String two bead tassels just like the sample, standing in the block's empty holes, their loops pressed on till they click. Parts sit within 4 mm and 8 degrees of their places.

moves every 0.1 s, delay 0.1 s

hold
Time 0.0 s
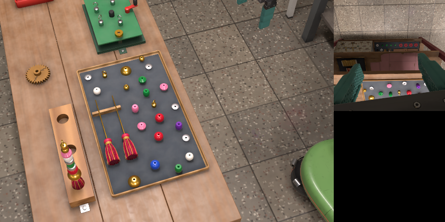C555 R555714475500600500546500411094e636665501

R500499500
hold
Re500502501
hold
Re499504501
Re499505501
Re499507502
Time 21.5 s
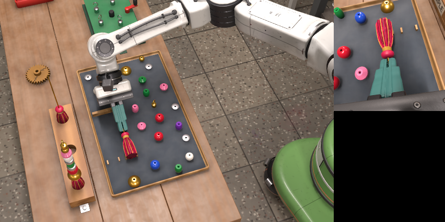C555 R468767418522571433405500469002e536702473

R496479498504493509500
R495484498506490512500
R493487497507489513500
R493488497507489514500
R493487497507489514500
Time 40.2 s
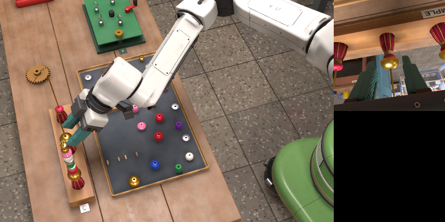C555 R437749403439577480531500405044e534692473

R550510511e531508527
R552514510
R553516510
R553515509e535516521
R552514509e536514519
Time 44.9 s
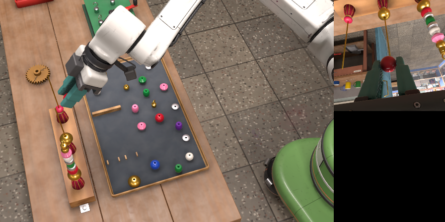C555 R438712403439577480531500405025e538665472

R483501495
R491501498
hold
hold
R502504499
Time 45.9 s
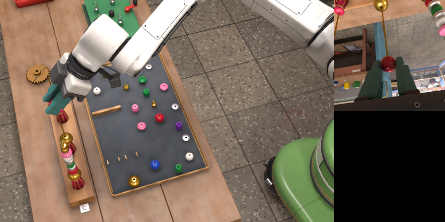C555 R431715400439577480531500405025e532668467

R500529500e498515502
R500537500e497522502
R500542500e497526502
R500541500
R501535500
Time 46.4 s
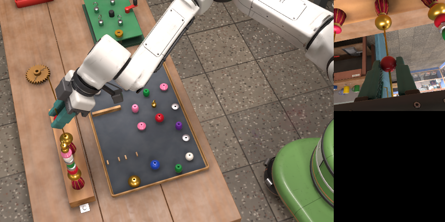C555 R430734401439577480531500405025e531681468

R501527500
R500518500
R500512500500500500511
R500506500
hold
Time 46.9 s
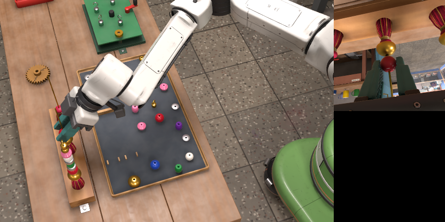C555 R431746400439577480531500405025e530688468

hold
hold
hold
hold
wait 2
R507499502e504496505
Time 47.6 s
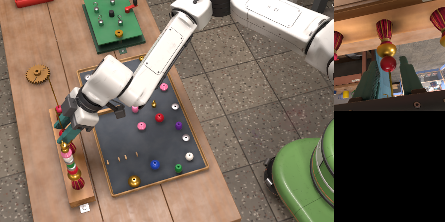C555 R430746400439577480531500405036e530688468

R516498505500500500497e510497513
R526498510e517498520
R534500514e523498525
R541505520e530502529
R545509524e535508532
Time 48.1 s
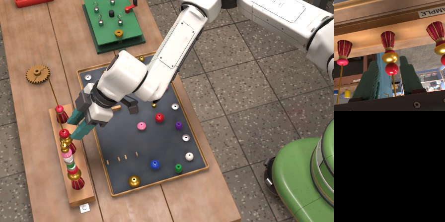C555 R441745404439577481531500405033e537687475

R546512526e539510531
R545513526
R545515526e543511526
R545513526e545508524
R546514526e547508521
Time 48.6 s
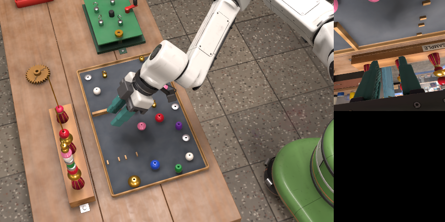C555 R465751418439577481531500405033e558693491

R546514526e551509519
R545512526e553508516
R544514525e553505513
R541512523
R536510521
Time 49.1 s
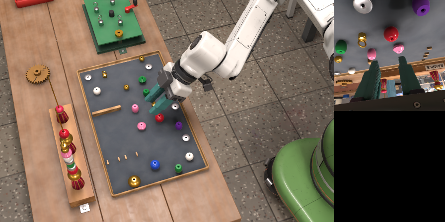C555 R489759432439577480531500405033e585697501

R526508515
R517506510
R508503505
R503500502
R500500500500500500500
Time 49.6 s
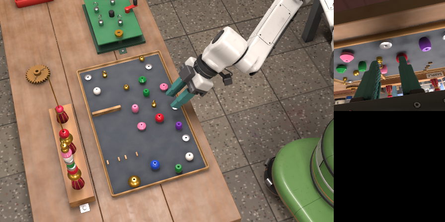C555 R501762439439577480531500405033e602698503

R500500500
R500501500
R500507500
R499514500
R499516500
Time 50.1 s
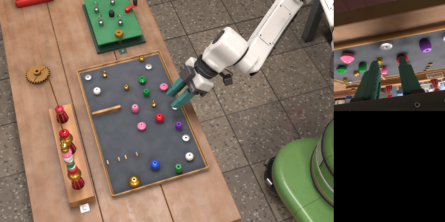C555 R502764439439577480531500405033e602699503

R500515500
R500510501
R500505500500499500486
R500502500
R500501500500500500500
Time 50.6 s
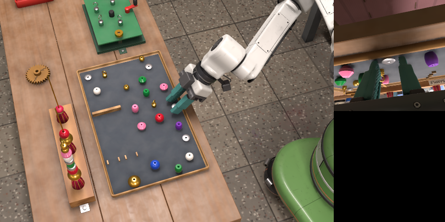C555 R501770439439577480531500405033e602705502

hold
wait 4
R500500500500500500497
hold
hold
R500493500
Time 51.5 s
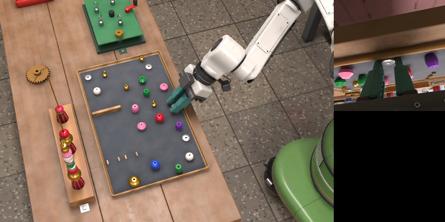C555 R501770439439577480531500405021e602706502

R500485499e496484502
R496474497
R490467494
R479464488
R470466483
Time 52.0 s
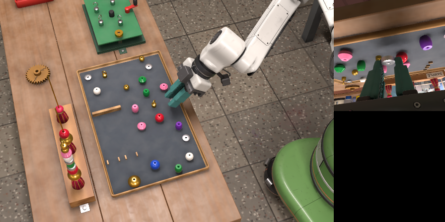C555 R499761438439577480531500405021e599696503

R465468480e455472494
R464469479e455473491
R464469479e458474489
R464469479e460474486
R464469479e462474483
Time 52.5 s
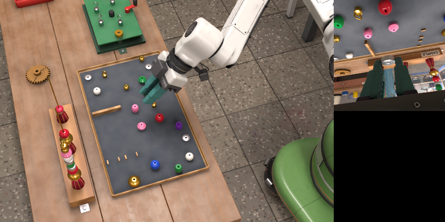C555 R481743428439577480531500405021e576682499

R463469478e464476482
R464469479e466475479
R464469479e468475477
R464469479e470478476
R464469479e471480475
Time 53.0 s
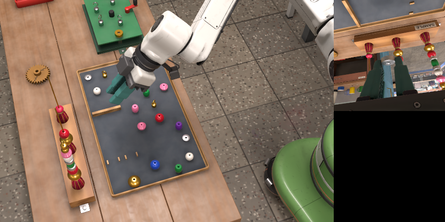C555 R462727416439577480531500405021e557668488

R464471480e472482474
R464474481e474486474
R467481483e476493476
R471488486e479498479
R473494489e481501482
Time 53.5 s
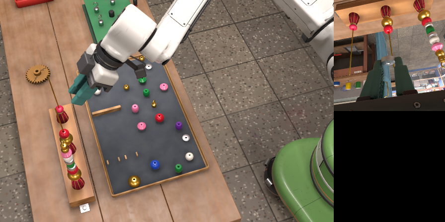C555 R443713406440577480531500405021e542660474

R475498491e482504483
R479501493e485505486
R484502495
R492500497
R498500499
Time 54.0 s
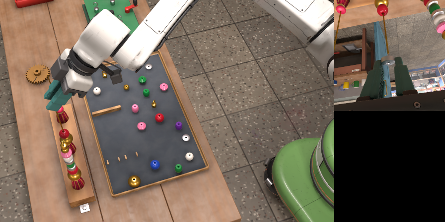C555 R431712401439577480531500405021e534661466

hold
hold
R501503500
R501507500
R501509500
R501510500
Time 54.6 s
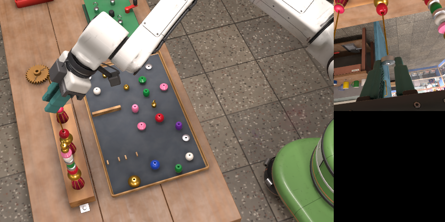C555 R430714401439577480531500405021e533663466

R500517500
R500525500e497515502
R500535500e496519502
R500540500e495525502
R500538500e496525502
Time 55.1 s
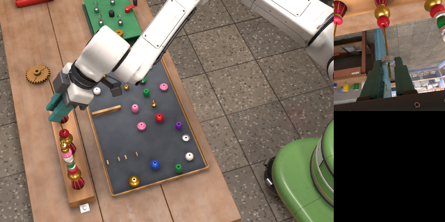C555 R430725401439577480531500405021e532669467

R501530500e497520501
R501520500
R500512500500500500511
R500507500
hold
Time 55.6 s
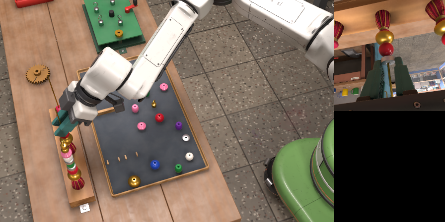C555 R430740400439577480531500405021e530679467

hold
hold
hold
hold
R506499503
R514498505
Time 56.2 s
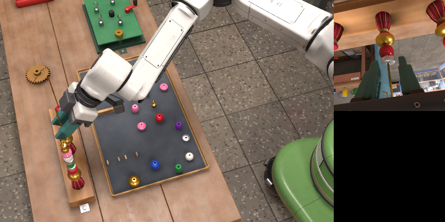C555 R431740400439577480531500405032e530680467

R523498510
R529500514e521498523
R532506523e527499527
R532512530e530505528
R532516535500500500500e533509528
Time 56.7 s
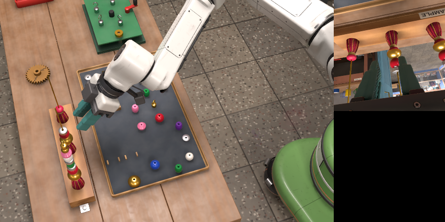C555 R446743411439577480531500405032e543680480

R531516535e535510527
R531518535e537511526
R530518536e538509524
R530518536e539507522
R530519536
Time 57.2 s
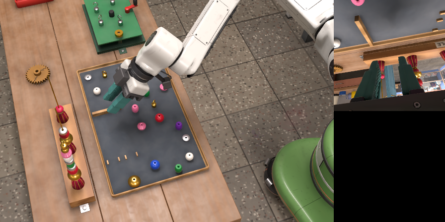C555 R461751428439577480531500405032e558684492

R530518535
R530517535
R527516532
R523514527e530500509
R517510519
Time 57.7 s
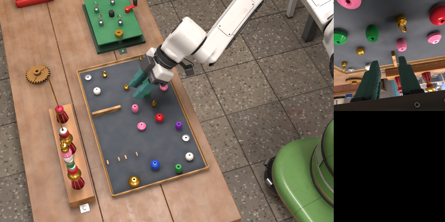C555 R477761447439576480531500405032e583689501

R511506513
R505502507
hold
hold
hold
R500507500
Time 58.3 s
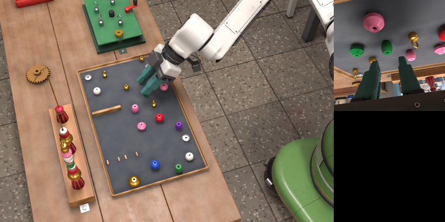C555 R480762451439577480531500405032e586688502

R500514500
R500517500
R499515499
R500510500
R500505500500500500484
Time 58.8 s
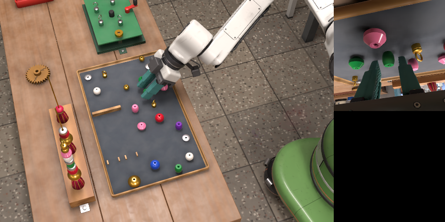C555 R480769451439577480531500405032e586695501

hold
R500501500
hold
hold
hold
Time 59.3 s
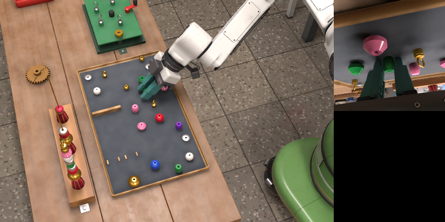C555 R480770451439577480531500405019e586696501

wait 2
R500493499
R500484499
R497472496
R492464491e491468499
R484462481e479467495
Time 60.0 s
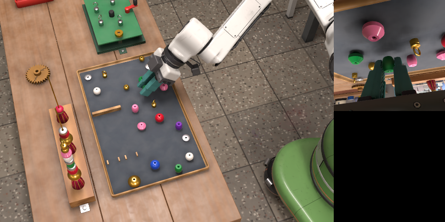C555 R479764450439577480531500405019e586691501

R478464473e470472491
R475464469e465475487
R474466469e467475486
R473465468e466475483
R474466468e467476481
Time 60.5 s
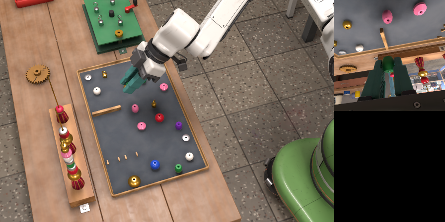C555 R468745437439577480531500405019e571675496

R474465469e469475479
R474466469e471476478
R474465468
R474465468e472491479
R473467469e472495478
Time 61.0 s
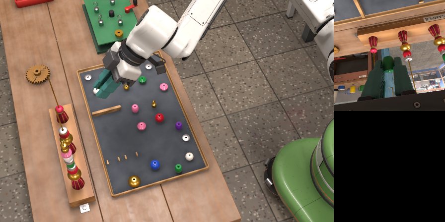C555 R454726420439577480531500405019e554662485

R473470470e472499478
R473476474e473507480
R474484480e476507481
R474492485e479503480
R475496487e481502481
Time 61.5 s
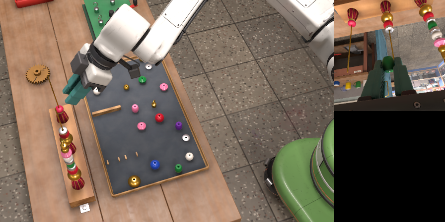C555 R438712404439577480531500405019e538663471

R478500491e485504485
R484501495
R492502498
R497500499
hold
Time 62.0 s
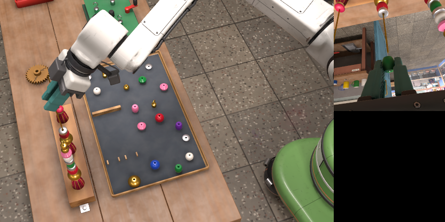C555 R430712401439577480531500405019e533665466

hold
R501503500
R502507500
R502509500
R501509499
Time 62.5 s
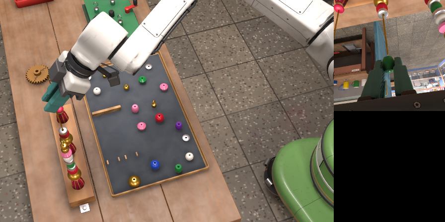C555 R430714401439577480531500405019e533666467

R500515500
R500522500e497513501
R500532500e497518502
R500537500e496521501
R500535500
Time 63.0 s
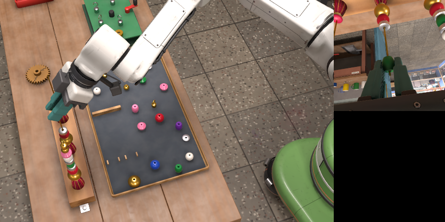C555 R430726400439577480531500405019e531674467

R501527500
R500518500
R500512500500500500511
R500506500
hold
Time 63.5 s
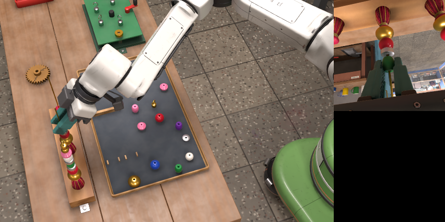C555 R430737400439577480531500405019e530681468

R500500501
hold
hold
hold
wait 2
R507498502
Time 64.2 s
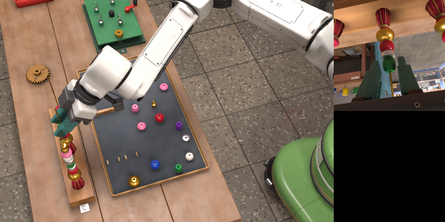C555 R430738401439577480531500405030e530681468

R516498504500500500504e510495511
R527498508e517497519
R537501509e523499525
R545508509500499500500e526503526
R549515507500497500500
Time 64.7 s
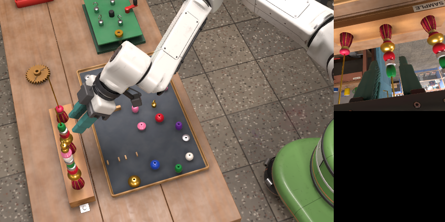C555 R443738404439577480531500405034e537680475

R550518507500497500500
R550519506500497500500
R551520506500497499500e531517522
R551520506500497499500
R551519506500497500500e533517518
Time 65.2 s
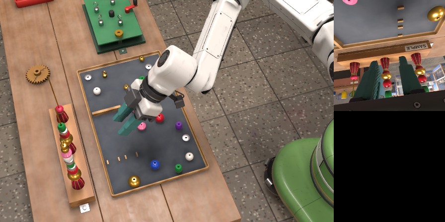C555 R470748408440577477536500407034e553688489

R551519506500497500500e536518517
R550519506500497500500e539520516
R547518505500497500500e536514513
R537514503e513472507
R526510503500499499500e491439497
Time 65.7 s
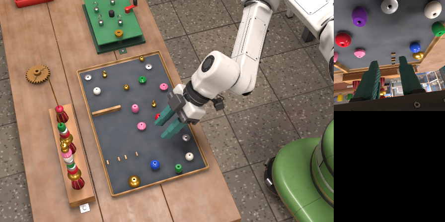C555 R496758410441576474541500409034e573698497

R520508503500498499500e484436491
R519507503e487451491
R518507503e490466491
R516505502500499499500e492475492
R510503501e495485495
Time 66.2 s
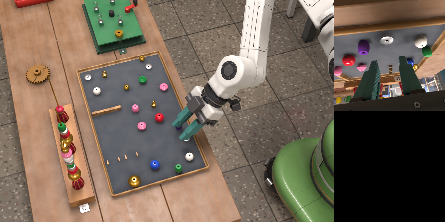C555 R507762412442576473542500409034e568672495

Re498494498
R500500500
hold
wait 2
R500507500
R499514500
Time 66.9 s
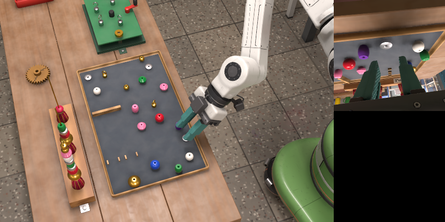C555 R509762412442577472543500410034e566669493

R499517500
R500515500e496515501
R500510500
R500505500500500500484
R500502500
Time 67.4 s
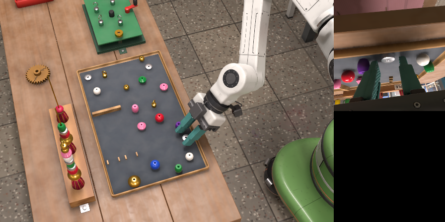C555 R508770412442577472543500410034e565677494

R500501500
hold
hold
hold
hold
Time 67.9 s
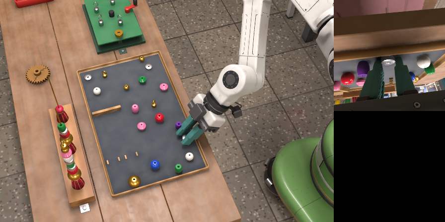C555 R508770412442577472543500410021e565678494

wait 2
R500493500
R500485500
R496475499
R490467499e500462490
R477465497500501501500e495462487
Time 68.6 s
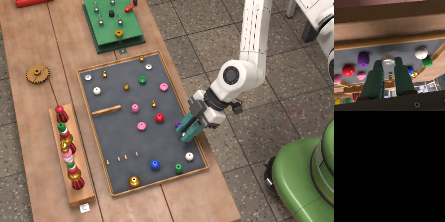C555 R508764412442577472543500410021e565671493

R467466496500502501500e494474489
R461467495500502500500e494484491
R459468496500503500500e493489492
R459469495e491492492
R459469495500502501500e489494492
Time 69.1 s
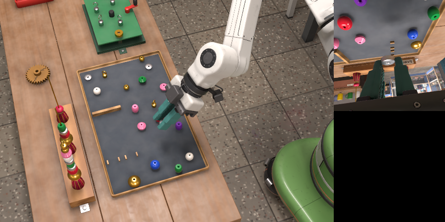C555 R491747410441577474540500408021e562657487

R459469496500503501500e488496492
R459469496500503500500e486500491
R460469496500503500500e485503492
R460469495e483508492
R459469495500503500500e481514493
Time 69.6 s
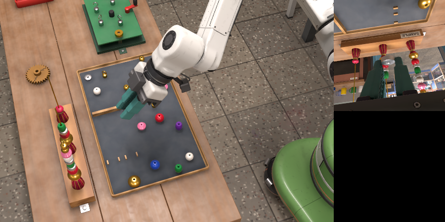C555 R469730408440577477536500407021e556655483

R459469496500503500500e478520492
R460471495500503500500e476515488
R461475495
R465482494
R469488494500501501500
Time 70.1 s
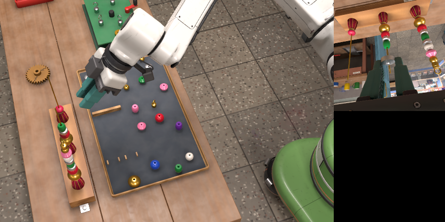C555 R447715405440577479532500405021e544661476

R472494493
R474498493e483501482
R479501494
R484501495
R492501497500501500500
